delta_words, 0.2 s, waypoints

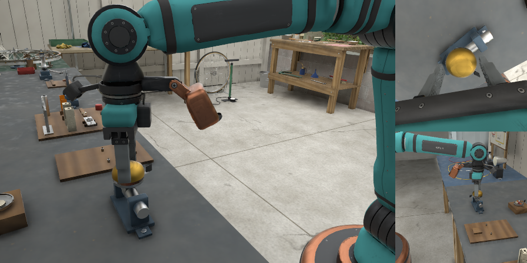R -120 255 471, 0 100 0, -8 0 100, 65. Camera 356, 1 37 93, 100 -2 0

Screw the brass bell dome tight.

R right 0 ccw 1
